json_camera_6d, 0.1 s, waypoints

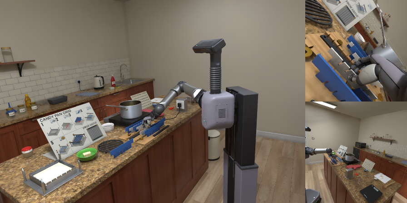R -47 204 1606, -5 94 33, -83 -22 51, 14, tips 12 26 104, 20 53 105, 6 52 105, -8 34 56. Base. Camera 657, -8 -96 -26
{"arm": {"position": [-0.047, 0.204, 1.606], "rotation": [-0.554, 0.251, -0.794, -0.831, -0.221, 0.510], "gripper": 0.014, "thumb": [0.012, 0.026, 0.104], "index": [0.020, 0.053, 0.105], "middle": [0.006, 0.052, 0.105], "ring": [-0.008, 0.034, 0.056]}, "base": [0.000, 0.000, 0.000]}

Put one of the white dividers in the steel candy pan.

{"arm": {"position": [-0.046, 0.204, 1.606], "rotation": [-0.554, 0.257, -0.791, -0.831, -0.215, 0.512], "gripper": 0.006, "thumb": [0.012, 0.031, 0.104], "index": [0.020, 0.048, 0.105], "middle": [0.006, 0.049, 0.105], "ring": [-0.008, 0.034, 0.055]}, "base": [0.000, 0.001, 0.000]}
